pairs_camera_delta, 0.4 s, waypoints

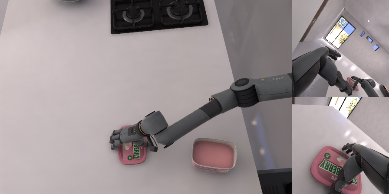R -61 203 1226, 5 50 86, -100 0 6, 96, tips 17 -31 113, 31 122 113, 6 124 114, -20 123 111. L 279 393 782, -51 -62 60, 85 -47 24, 96, tips 17 13 122, 29 -106 124, 6 -107 125, -18 -107 121. Camera 1166, -7 -49 -87

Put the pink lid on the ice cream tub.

R: position x=+0 y=-1 z=-2 rotation rx=+0.0 ry=-0.1 rz=+0.1 thumb thumb_x=+0 thumb_y=+10 thumb_z=+5 index index_x=-1 index_y=-6 index_z=+4 middle middle_x=+0 middle_y=-5 middle_z=+4 ring ring_x=+1 ring_y=-7 ring_z=+4 | L: position x=-1 y=+0 z=+0 rotation rx=+0.0 ry=+0.1 rz=+0.0
